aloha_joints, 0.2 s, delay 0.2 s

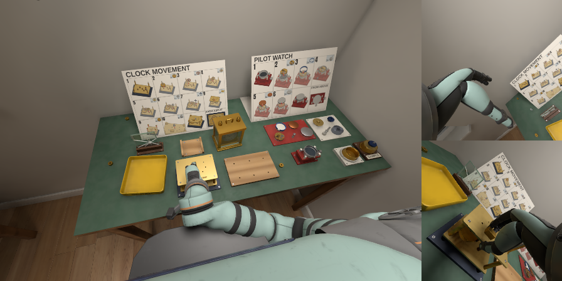R joints 9 9 -62 119 0 -113 92, 319 -10 99, 26 -10 -96, 97 2 26, 28, tips 13 19 104, 17 59 105, 3 59 106. L joints 111 62 -69 82 121 -107 79, 536 194 565, 0 0 -100, -100 0 0, 81, tips 13 10 103, 18 -89 104, 3 -90 105. Torso joints 381. Base. Head -12 53. Camera 74 -14 652, 57 -12 -81, -21 -98 0
[1.934, 1.077, -1.206, 1.425, 2.108, -1.860, 1.380, 1.00, 0.013, 0.010, 0.103, 0.018, -0.089, 0.104, 0.003, -0.090, 0.105, 0.164, 0.160, -1.076, 2.073, -0.002, -1.978, 1.606, 0.35, 0.013, 0.019, 0.104, 0.017, 0.059, 0.105, 0.003, 0.059, 0.106, 0.381, 0.000, 0.000, 0.000, -0.208, 0.931]

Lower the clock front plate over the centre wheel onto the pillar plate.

[1.934, 1.078, -1.206, 1.426, 2.109, -1.860, 1.380, 1.00, 0.013, 0.010, 0.103, 0.018, -0.089, 0.104, 0.003, -0.090, 0.105, 0.164, 0.167, -1.085, 2.057, -0.015, -1.959, 1.615, 0.17, 0.015, 0.049, 0.092, 0.017, 0.039, 0.098, 0.003, 0.047, 0.101, 0.381, 0.000, 0.000, 0.000, -0.208, 0.931]
